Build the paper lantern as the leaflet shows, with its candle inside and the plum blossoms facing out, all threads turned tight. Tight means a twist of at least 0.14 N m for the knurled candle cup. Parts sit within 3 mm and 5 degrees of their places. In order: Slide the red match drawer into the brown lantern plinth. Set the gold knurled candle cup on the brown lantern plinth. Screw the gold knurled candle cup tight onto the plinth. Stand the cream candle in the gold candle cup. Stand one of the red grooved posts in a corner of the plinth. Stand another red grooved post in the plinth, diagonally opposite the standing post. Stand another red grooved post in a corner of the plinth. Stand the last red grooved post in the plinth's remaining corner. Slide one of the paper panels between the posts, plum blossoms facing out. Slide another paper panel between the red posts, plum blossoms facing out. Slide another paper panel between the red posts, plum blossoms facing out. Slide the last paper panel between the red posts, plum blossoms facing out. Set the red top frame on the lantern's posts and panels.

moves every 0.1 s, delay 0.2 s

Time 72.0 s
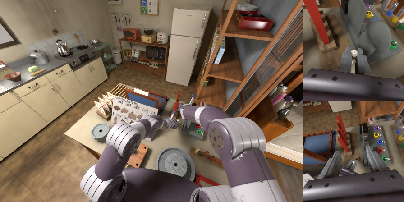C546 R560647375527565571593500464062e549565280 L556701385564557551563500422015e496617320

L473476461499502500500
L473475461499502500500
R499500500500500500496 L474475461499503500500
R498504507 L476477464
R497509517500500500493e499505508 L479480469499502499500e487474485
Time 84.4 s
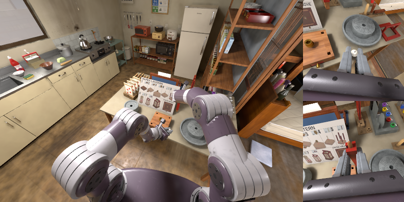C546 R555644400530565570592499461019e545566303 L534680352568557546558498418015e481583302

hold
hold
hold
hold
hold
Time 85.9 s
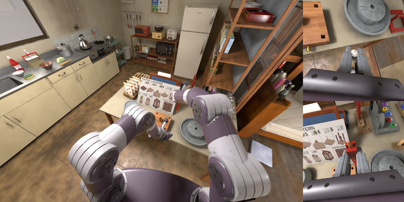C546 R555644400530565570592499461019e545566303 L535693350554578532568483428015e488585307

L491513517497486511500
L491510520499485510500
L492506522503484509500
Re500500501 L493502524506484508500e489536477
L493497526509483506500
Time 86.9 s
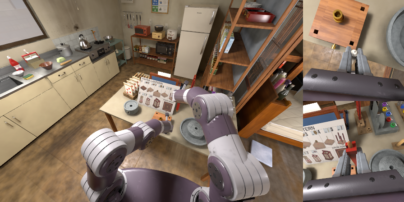C546 R555644400530565569592499461019e545566303 L529701371508586551597506475015e490605302

L505482525516489497500
Re500500501 L505481524516490496500e507514501
Re500499501 L505482522515491495500e508510503
Re500499501 L505484519513492496500e508509504
Re500499501 L503488514510494497500e507508504
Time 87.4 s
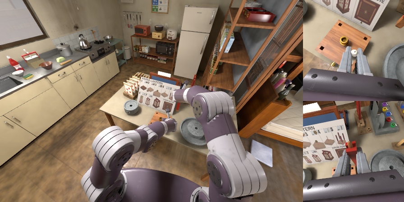C546 R555643399530565569592499461019e544564303 L530692386497569572600505499015e493612302

L502491509507496498500e505505504
L501495504504498499500
hold
L499499499
hold
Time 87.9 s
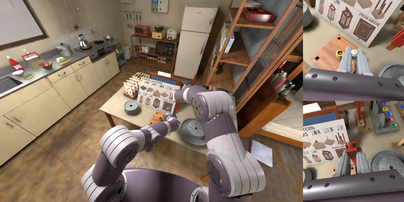C546 R555644399530565570592499461019e544564303 L532687393492557581600500510015e496615304

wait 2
L493503504
L486506510e498501509
L480509515e496500514
Re500501502 L478511517e496499516
L480510514e496502513
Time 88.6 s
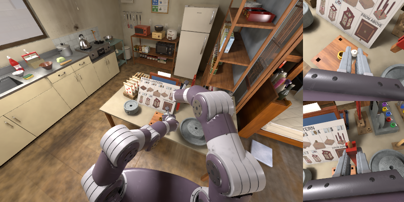C546 R555644400530565570592499461019e544564304 L529689395492557582600500510015e495616305

L485506510e496504509
L492502505e498503504
Le500502502
hold
hold
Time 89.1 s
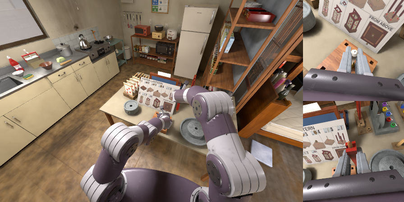C546 R555644399530565569592499461019e544565303 L521694402493557582600500509015e493617311

L500502499500499500505
L500505499e503503503
L500506499e503503504
L500506499e502503503
L499508499e502505503
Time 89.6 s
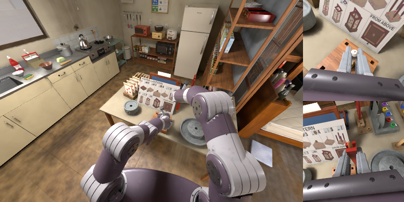C546 R555644399530565569592499461019e544565303 L521695402492557582599500510015e494618311

L499507499e501506503
L499509499
L500510499501500499500
L500506499
hold
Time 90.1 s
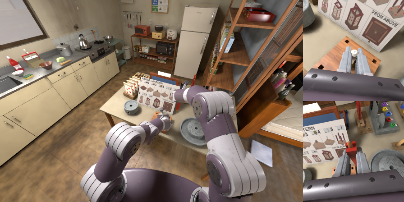C546 R555644399530565570592499461019e544564303 L521700402492557582599500510015e495620313

hold
L499501499499500500527
hold
hold
hold
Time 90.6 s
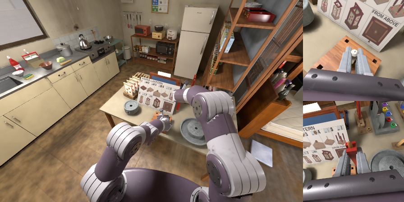C546 R555644400530565569592499461019e544564303 L521701402492557582599499510029e495622313

L500495495
L501489488
L499484481499501500500
L495481473496502501500
L487488472492503503500
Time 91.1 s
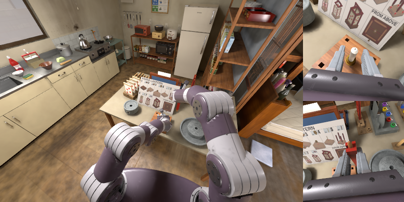C546 R555644399530565569592499461019e544564303 L521698399492557582599499510042e495619311

L479501478487504504500
L474511484484506505500
L473515485483507505500
R496502497 L473514484483507504500
R490507491 L475510482484508501500
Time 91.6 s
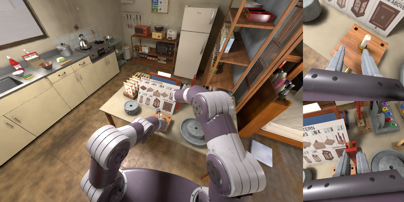C546 R555644400530565570592499461019e544564303 L512698388495572569600506501042e490606308

R483514483501501500500 L477506481485511499500
R475521477 L480504481487513497500
R470527473501501500500 L482499482490513494500
R467530471 L484494484493514491500
R467529471501500500500 L485488487498514490500
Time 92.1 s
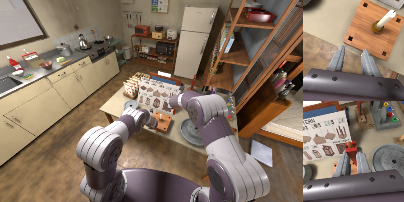C546 R547651392531565570592499460019e541566301 L500702379507587548598504480042e482596313

R470527473501500500500 L487483491502513490500e472496483
R475522478e490509498 L487478497507512490500e476494485
R483516483500501501500 L486474502512510491500e479491489
R490510490e493502500 L484471507515508493500e482488493
R496505495 L482471509517505496500e484488494
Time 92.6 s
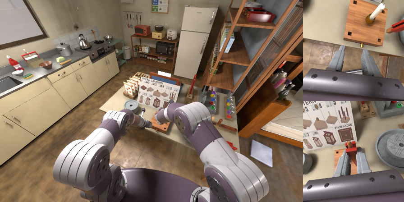C546 R532664379532563571591500460019e531573299 L493694375533582546590488457042e468592307

L482473509517503497500
L483475508516502498500
L486480506513502499500
L490485504509502500500
L495491502506501500500
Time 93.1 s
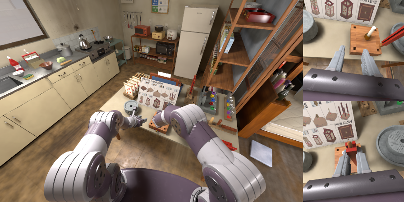C546 R530668378532564570591500459019e529575299 L483681379542563565585496448042e460587303

L499495501
hold
hold
hold
hold
R501506495500500500505
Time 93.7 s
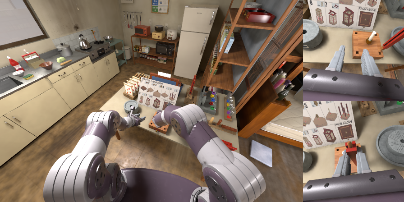C546 R530668378532564570591500459019e529575299 L481678380543559569585500447042e458586302

R501514492
R501516491
R501514492
R501511495
R501508497 L500499498
R501507499
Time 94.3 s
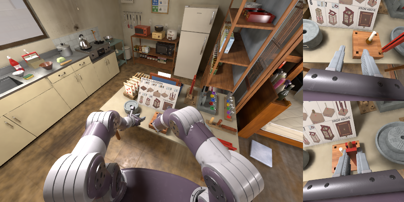C546 R530674375532564570591500459019e528579299 L481678380543559569585500447042e458586302

R501508499
R500510500
R500512501499500500500
R500513501
R500510500
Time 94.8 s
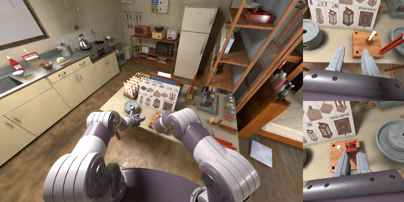C546 R530679375532564570591500459019e527583301 L481678380543559569585500447042e458586302

R500505498
R500502497500500500500 L501499499
hold
hold
R501503498499500500527
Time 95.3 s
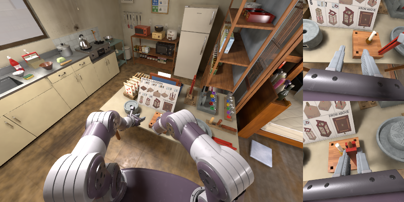C546 R530683375533563570591499459019e526586303 L481678380543559569585500447042e458586302

hold
hold
hold
R500497498
R498492494
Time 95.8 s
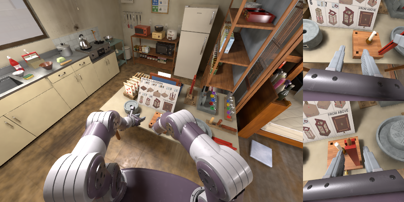C546 R530684375533564569591498459046e526587303 L481678380543559569585500447042e458586302

R496485487
R498479478
R504476472
R519483469500499501500
R535492471500498500500
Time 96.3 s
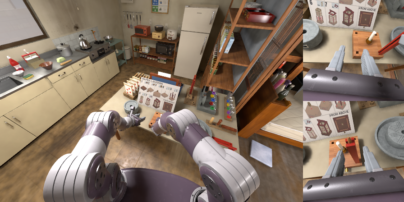C546 R529679370533564570591498459046e526581298 L481678380543559568585500447042e458586302

R546499483500498500500
R550501497500498500503
R546502515500498500500
R540503530500498499505
R537503537
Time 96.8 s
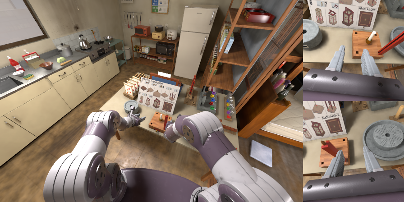C546 R546675360529564571592500462049e538574291 L481678380543559569585500447042e458586303

R535502538
R532501534501499500500
R528501530
R521500523501499500500
R514499515
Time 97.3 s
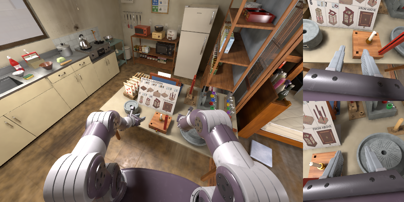C546 R565677378528564571593499464054e550580299 L481678380543559569585500447042e458586302

R507498508
hold
hold
hold
R500500499 B502499500
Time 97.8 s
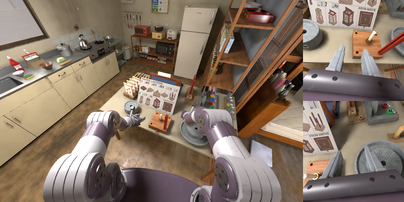C546 R572677385527564572594500465054e554584303 L481678380543559569585500447042e458586302

B509497500
B520494500
B530491500
B540488500
B548486500
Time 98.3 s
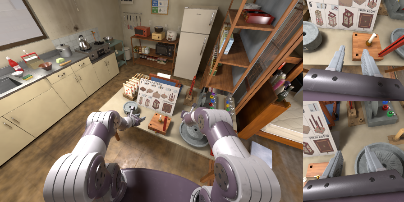C545 R572677386527564572594500465054e554584303 L482677381543558569585500447042e458586303

B555484499
B559482499
B563481500
B564481500
B565480499
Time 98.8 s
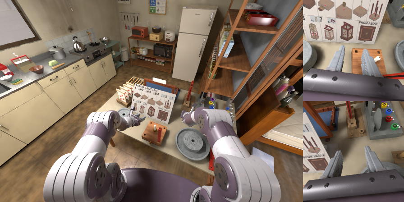C546 R572677386527564572594500465054e553584300 L481678380543559569585500447042e457586299

B562481499
B559482500
B553484500
B545486500
B537489500
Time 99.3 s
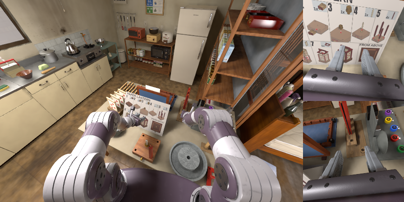C546 R572677385527564572594500465054e552584299 L481678380543559568585500447042e456586299

B528492500
B518495500
hold
hold
hold
